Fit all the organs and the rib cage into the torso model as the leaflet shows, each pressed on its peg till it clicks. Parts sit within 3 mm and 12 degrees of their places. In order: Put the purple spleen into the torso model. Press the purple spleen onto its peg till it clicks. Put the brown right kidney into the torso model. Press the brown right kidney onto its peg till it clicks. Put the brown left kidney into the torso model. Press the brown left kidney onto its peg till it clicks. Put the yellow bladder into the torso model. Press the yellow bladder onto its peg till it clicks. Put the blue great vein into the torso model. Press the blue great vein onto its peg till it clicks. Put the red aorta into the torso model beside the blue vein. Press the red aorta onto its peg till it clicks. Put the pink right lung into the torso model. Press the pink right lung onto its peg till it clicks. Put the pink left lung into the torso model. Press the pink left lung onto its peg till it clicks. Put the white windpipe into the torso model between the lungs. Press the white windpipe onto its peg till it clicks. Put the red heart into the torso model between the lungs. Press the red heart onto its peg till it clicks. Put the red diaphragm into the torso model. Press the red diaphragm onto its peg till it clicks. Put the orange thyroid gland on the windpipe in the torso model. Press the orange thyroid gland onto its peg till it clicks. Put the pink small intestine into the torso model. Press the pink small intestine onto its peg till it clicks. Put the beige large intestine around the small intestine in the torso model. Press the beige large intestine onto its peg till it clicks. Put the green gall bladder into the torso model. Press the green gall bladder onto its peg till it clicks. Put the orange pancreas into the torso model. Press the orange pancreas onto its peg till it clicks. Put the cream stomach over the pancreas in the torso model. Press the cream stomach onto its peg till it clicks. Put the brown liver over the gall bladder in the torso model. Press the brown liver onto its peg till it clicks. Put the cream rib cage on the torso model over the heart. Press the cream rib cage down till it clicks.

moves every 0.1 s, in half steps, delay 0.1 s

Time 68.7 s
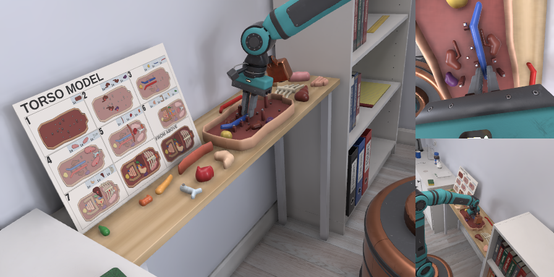C528 R512630520479598501422483560011

hold
hold
hold
hold
R501490498498498499507
R500476497
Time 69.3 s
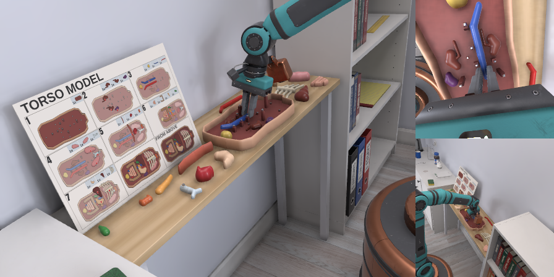C528 R512630520478598501422482560011

R500464497
R501462498
R503474500
hold
R501494498
